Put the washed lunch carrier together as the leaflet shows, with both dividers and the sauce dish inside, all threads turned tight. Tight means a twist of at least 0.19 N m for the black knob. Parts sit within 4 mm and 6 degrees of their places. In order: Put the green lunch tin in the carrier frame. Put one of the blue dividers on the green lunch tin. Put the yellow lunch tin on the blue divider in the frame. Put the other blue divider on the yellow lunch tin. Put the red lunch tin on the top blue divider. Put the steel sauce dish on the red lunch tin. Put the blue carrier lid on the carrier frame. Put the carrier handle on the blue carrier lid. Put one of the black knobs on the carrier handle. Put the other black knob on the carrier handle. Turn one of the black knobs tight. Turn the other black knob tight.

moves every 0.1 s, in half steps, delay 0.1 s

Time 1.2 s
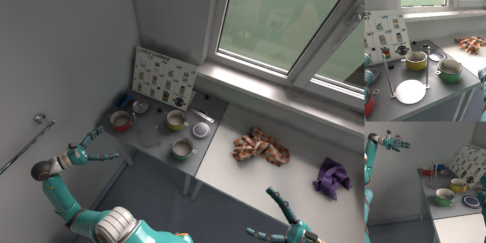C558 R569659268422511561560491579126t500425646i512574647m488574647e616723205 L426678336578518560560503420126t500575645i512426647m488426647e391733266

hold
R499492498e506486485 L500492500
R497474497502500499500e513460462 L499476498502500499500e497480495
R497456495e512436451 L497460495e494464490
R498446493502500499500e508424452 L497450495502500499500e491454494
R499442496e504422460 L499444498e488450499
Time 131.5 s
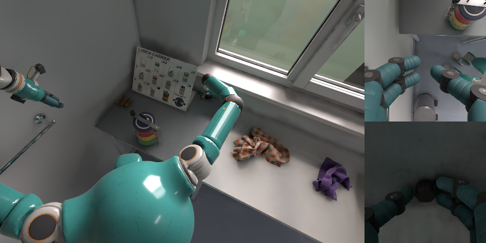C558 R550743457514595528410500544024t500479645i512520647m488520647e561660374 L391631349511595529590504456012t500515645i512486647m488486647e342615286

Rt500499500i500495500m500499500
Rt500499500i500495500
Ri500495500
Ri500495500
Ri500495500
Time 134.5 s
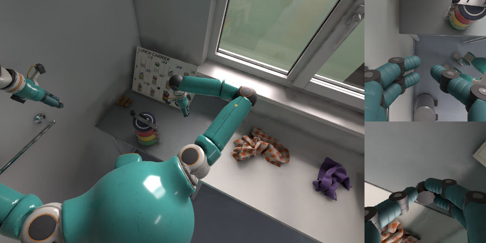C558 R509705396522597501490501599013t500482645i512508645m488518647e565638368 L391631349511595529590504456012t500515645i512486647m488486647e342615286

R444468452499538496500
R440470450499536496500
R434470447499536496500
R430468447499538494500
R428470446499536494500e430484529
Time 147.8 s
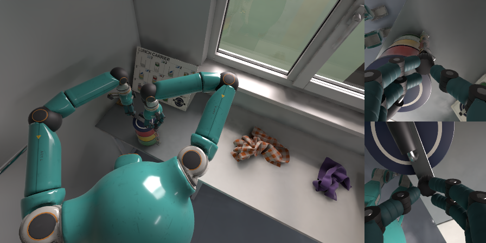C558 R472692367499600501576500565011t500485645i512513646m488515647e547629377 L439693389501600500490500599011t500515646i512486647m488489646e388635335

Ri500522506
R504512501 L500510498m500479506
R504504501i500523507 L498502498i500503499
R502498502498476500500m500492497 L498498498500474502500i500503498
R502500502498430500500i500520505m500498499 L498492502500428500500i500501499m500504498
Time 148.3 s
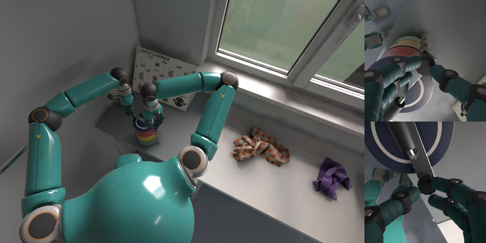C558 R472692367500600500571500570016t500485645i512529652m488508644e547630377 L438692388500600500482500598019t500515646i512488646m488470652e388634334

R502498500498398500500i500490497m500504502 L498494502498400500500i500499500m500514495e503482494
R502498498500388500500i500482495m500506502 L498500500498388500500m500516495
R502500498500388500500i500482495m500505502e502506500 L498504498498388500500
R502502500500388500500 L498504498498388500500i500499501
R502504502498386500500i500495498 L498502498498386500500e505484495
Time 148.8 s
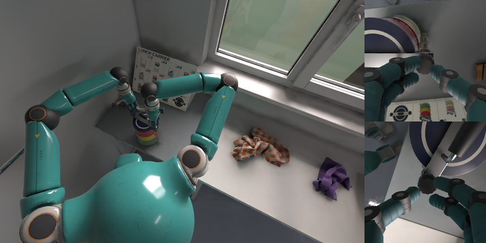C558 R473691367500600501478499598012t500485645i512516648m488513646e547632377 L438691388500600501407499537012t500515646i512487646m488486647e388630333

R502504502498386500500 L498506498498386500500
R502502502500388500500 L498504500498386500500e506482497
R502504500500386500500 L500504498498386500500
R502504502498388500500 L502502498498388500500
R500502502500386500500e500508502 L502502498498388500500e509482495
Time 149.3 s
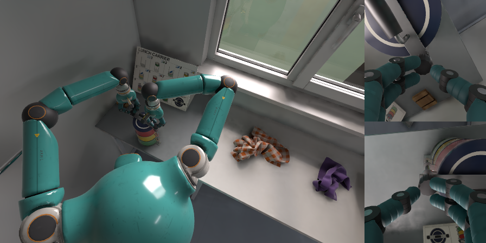C558 R474691368500600500404500527011t500485645i512514647m488513647e548636378 L438691388499600500423500436012t500515646i512486647m488486646e390625332

R500502502500388500500 L500504500498388500500
R500500502500388500500 L502502500500388500500e513480494
R498502504500386500500 L502502500500388500500
R498502502500388500500 L502502498498388500500e515480494
R498504502498388500500 L502504500498388498500
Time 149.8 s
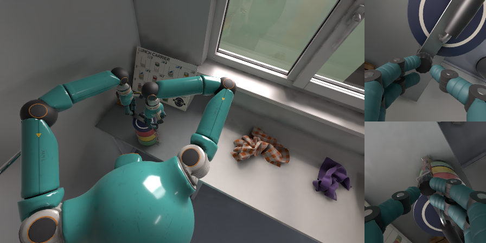C558 R473691368499600501423500437011t500485645i512513647m488513647e548638379 L438691387499600500508500400012t500515646i512486647m488486646e393621331

R498502502500388500500 L502502502500388500500
R498500502500388500500e496510503 L502502502498388500500e519480494
R498500500500386500500 L500502502498386500500
R498502500500388500500 L500500502500388500500
R498502500500388500500 L500502502500388500500e523482493
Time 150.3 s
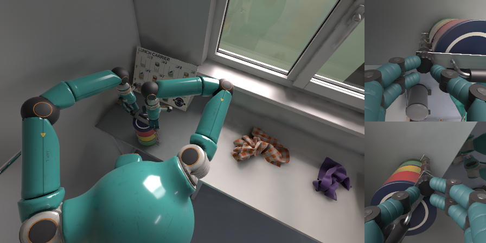C558 R473691368500600500528500404011t500485645i512513647m488513647e546643381 L439691388500600500595500469012t500515646i512486647m488486646e398615329

R498502500500386500500 L500504502498388500500
R498500498500386500500 L502500502498388500500e527482491
R498504498498394500500 L500504502498394500500
R500502498500402500500 L498500504500402500500
R500502498500414500500e498506502 L498504502500414500500e532480490
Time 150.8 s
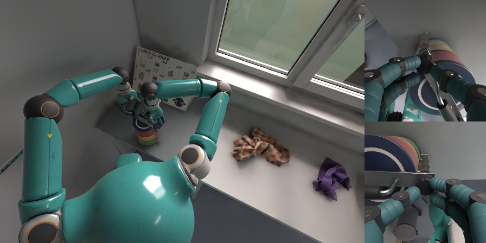C558 R472691368500600500596500473011t500485645i512513647m488513647e545647381 L439692388501600500577500564012t500515646i512486647m488486646e404610327

R498510498500446500500 L498512500500446500500
R500516500500490500500 L500518500500490502500
R500514502500544500500 L500516500500546500500
R500514502498590500500 L500514498500592500500
R500512502498610500500t500501500i500502502 L500514498498610500500
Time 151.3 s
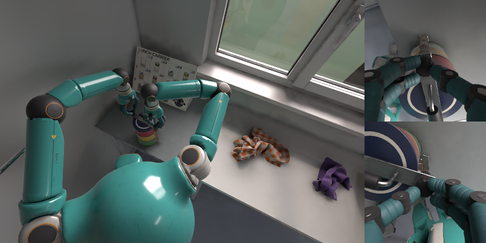C558 R472692368500600500593500464010t500485645i512511644m488513647e545647381 L439693388501600501583499556011t500515646i512486647m488487646e405610327

R500512502500616500500i500504503 L502512496498614502500t500499499m500500501
R502512502500616500500i500504504e508488497 L502512496500618500500
R502512502500616502500i500505504 L501512496500618500500m500500502e475522509
R502512502500616500500i500506505 L501512496500616500500i500501499e479520507
R504512502500616500500i500507505 L501512496500616500500t500498500i500503499m500499501e479522507
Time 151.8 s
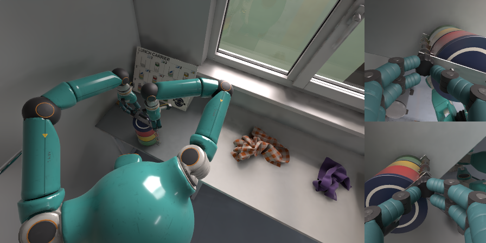C558 R473692368500600500514500401008t500486645i512509644m488513647e546643380 L439693388500600500590500455011t500514645i512485647m488488646e398616330

R504512502500616500500t500499501i500508505 L501512496500618500500t500495498i500506498m500501499e477524509
R502512502500616500500i500510506 L501512496500618500500e479524507
R502512500500616500500i500512506 L500512498500616500500e481526508
R502512500500616500500i500513506 L498510498500616500500t500497499e483526508
R502514500500614500500i500514506 L498510498498614500500m500503500e483526508
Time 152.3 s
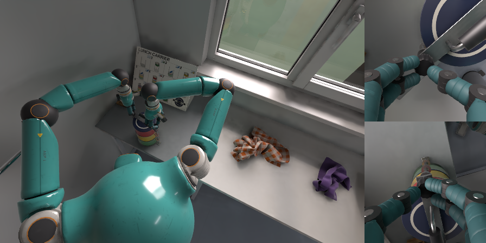C558 R473692368500600500420500440009t500486646i512508645m488514647e547640379 L438693388500600501503501400008t500510643i512485647m488487645e393621331

R504514501500616500500i500515506 L498510498498614502500e487524508
R504514501500618498500i500516506m500498499 L498510498500618502500t500498500i500507498e487524506
R502514500500614498500i500517506 L498510498500616500500i500508498m500504499e487524506
R502514500502614498500i500518506m500497499 L498510498498616500500t500497499m500505498e489524507
R502514500500618498500t500500499i500519506 L498510498498618502500e491524507
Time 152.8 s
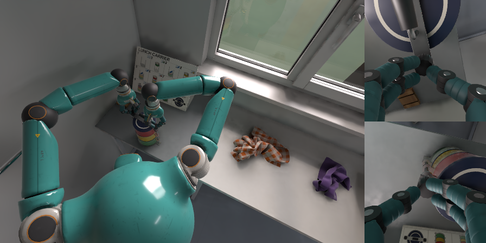C558 R473692368499600500405499531010t500485646i512509645m488515647e547637379 L438693388500600501420501440007t500510643i512486647m488487646e390625332

R502514500500616498500m500496499 L500510498500616502500t500498499i500507498m500504499e493524505
R502514500500616498500i500520506 L500510500500616502500i500506498e493522505
R502514500500614498500i500520506 L498510500500614500500t500498499m500503499e493522505
R502514500498616498500i500521506m500495498 L498510500500616500500e493522505
R502514500498616498500 L498510502500616502500t500498500e496520503
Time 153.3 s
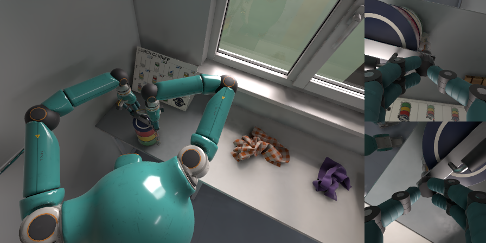C558 R472692367499600501492499600011t500485645i512511646m488515647e547634378 L438693388501600501414500550007t500511643i512487646m488487646e388631333

R502514502498616498500i500521506m500494498 L500510502500616502500t500497499m500503499e497520506
R502514502496618498500 L500510502502616500500t500496499i500505498m500504499e495520505
R502516502496608498500m500494498 L500510502500608500500e496518503
R502516502498568498500 L500510502500568500500e500514502
R502516502498526498500i500521506m500493498 L500510502500526500500m500503499
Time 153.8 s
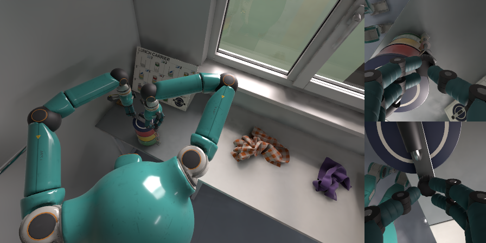C558 R472692367499600501574500567011t500485645i512513646m488515647e547631377 L438693388501600500487500599007t500511644i512487646m488487646e388635334

hold
Lt500497499
R504514502 L500508502
R502508502m500493497 L500502502i500504499
R502500502498492500500i500521506m500493497 L498494502498492500500
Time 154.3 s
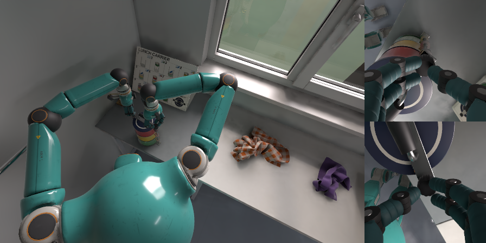C558 R472692367500600501576499565011t500485645i512513646m488514647e546631377 L438693388501600501490500599007t500512644i512488646m488487646e388635334

R502498502498454500500i500521506m500493497 L498492500498452500500
R502500500498412500500i500504501m500499500 L498490500500410502500t500498499m500502499
R502498498498392500500i500486496m500504501 L496496499500392502500i500503499e503480494
R502500498498388500500i500483495m500505502 L498502500498388500500t500505502i500497501m500498501
R502502500498388500500i500487496 L498504500498388498500e502484496
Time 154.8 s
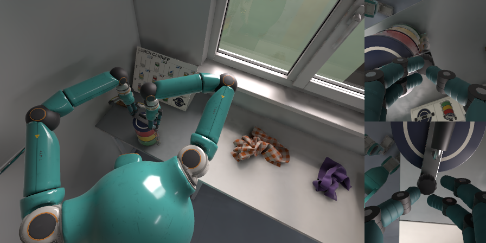C558 R473691367500600500509500600013t500485645i512520649m488511646e547633378 L438692388500600501423499564003t500510643i512490645m488489645e388631334

R502502500500386500500 L498502500498388500500t500504502
R502502500500388500500i500497499e504510502 L498502498498388500500
R502504500500388500500 L500504498498386500500
R502502502498386500500 L500502498498386500500e507482495
R502502502498388500500 L500502498498388500500
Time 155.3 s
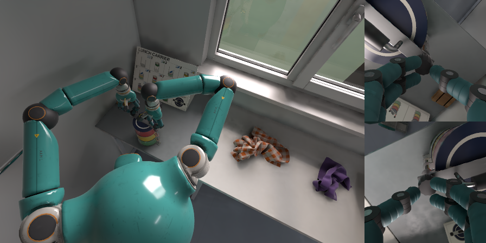C558 R473691368500600500417500556011t500485645i512514647m488513646e547637379 L438692388499600500407500463010t500514645i512487646m488488646e389627332

R502502502500388500500 L500502498498388500500e509482495
R500502502500388500500 L500504498498388500500
R498502502498386500500e500508502 L502502500500388500500e511480495
R499502504498388500500 L502502500500388500500
R499500504500388500500 L502502500498388500500e515480494
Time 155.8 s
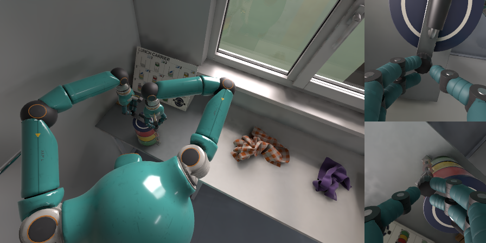C558 R473691368500600500411500454011t500485645i512514647m488513646e547640379 L438692387499600500487500401010t500514645i512487646m488487646e392621331

R498502502500388500500 L502504500498388500500
R498502500500386500500 L502502500500386500500
R498502502500388500500 L502502502500388500500e517482494
R498502502500388500500 L502500502498388500500
R498500500500386500500 L502502502498386500500e521480493
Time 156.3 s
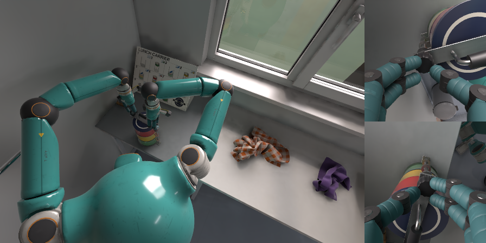C558 R473691369500600500496500400011t500485645i512514647m488513646e546644381 L439692388500600500580500440010t500514645i512487646m488487646e397617330

R498502500498386500500 L500504502500386500500
R498500500498386500500e496510503 L500502502500388500500
R498500498500388500500 L500500502498388500500
R498500498500388502500 L498500502498388500500e527480491
R498502498500396500500 L498502502500396500500
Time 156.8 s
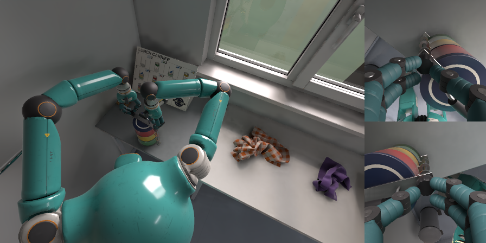C558 R472692368500600500586500449011t500485645i512514647m488513646e545648382 L439692388500600499591500541010t500514645i512487646m488487646e403611328

R500500498500402500500 L500502502500402500500e530482490
R500506498500430500500 L498508502500430500500e531486492
R500516500500470500500 L498516502500470500500e520496499
R500518500498522500500 L500522498498524500500e489516511
R499510504500576500500 L504520499500576500500m500498502e470526516
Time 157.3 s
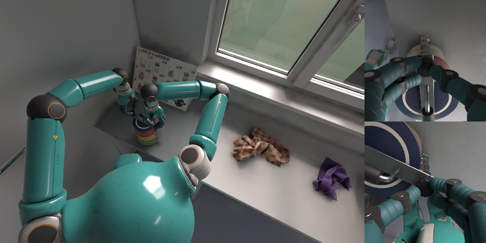C558 R472693368500600500599500489011t500485645i512513646m488513646e544650382 L438693388501600500566499575009t500514645i512487646m488489644e407609326

R499510504500606500500 L502518498500606500500t500501501m500497503
R501508504500614500500m500499500 L502518498500614500500
R501508504500616500500t500503499i500498500m500497499 L502518498500616502500m500495504
R501508504500616500500t500507498i500496499m500494498e509484495 L502518496500618502500t500503501m500494504e478524511
R503508504500616500500i500495499 L501518496500616500500t500503502m500493505e479522509
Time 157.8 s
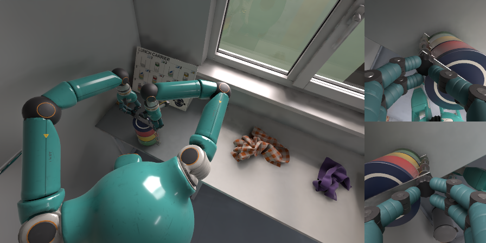C558 R472693368500600500552500414010t500486645i512513646m488512646e545648382 L439693388500600500600500494007t500512645i512487647m488491644e400614329

R506508503500616500500t500507498m500494498 L501518496500616500500t500504502m500492505e477524509
R504508502500616500500 L501516496500618500500m500490506e479526509
R506508503500616500500t500503499i500496499m500495498 L500516498500618500500m500488506e479526509
R506508501500616500500t500502499i500497499m500496499 L500516498500618500500t500502501m500487506e479526509
R506510501498614498500 L500518498500616500500t500500499m500486506e481528510
